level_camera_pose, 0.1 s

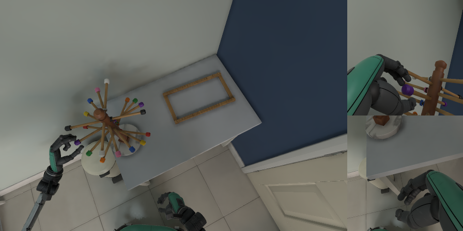R -68 993 -69, -64 72 -27, -1 34 94, 14, tips 15 32 125, 24 61 126, 6 61 125, -10 40 66, -21 39 59. L -388 785 169, 84 -1 55, 39 70 -59, 30, tips 15 -24 125, 24 -69 125, 6 -69 125, -10 -40 66, -21 -39 60. Base. Camera 1079, -1 94 34, 100 1 0
R483748233436572473499534594014t500500500i500500500m500500500r500500500l500500500 L403696292584499555539570441030t500500500i500500500m500500500r500500500l500500500 B500500500

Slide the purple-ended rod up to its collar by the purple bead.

Rl499500500 L403696292584500555539570441029t500497500m500501500r501500500l501500500
